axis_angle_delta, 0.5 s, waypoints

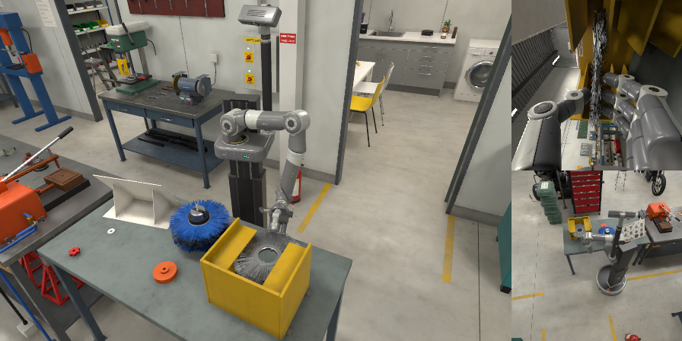R 534 320 171, 100 3 0, 0 0 -100, 17, tips 0 -21 175, 30 19 178, 0 19 178, -30 19 177. Base. Camera 1552 553 1192, -80 -24 -55, -26 96 -4

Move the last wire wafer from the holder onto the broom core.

position: -1.9 0.2 0.4; rotation: 0.00 -1.00 0.01 4.8; gripper: 0.2; thumb: 0.0 2.2 -1.0; index: 0.0 -1.3 -0.5; middle: 0.0 -1.3 -0.5; ring: 0.0 -1.3 -0.5
base: 0.0 0.0 0.0
